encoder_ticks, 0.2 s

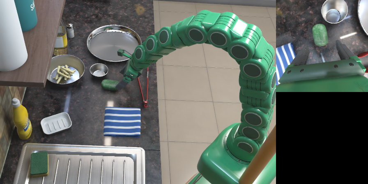R joints -13 7 -2 29 44 7 122, 645 210 64, 40 29 -87, 58 -81 0, 87. Camera -104 958 1231, 42 -49 -76, -70 -71 7
1897,2122,2020,2380,2546,2126,3436,87

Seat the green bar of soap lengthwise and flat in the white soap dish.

1896,2127,2012,2374,2552,2130,3447,70
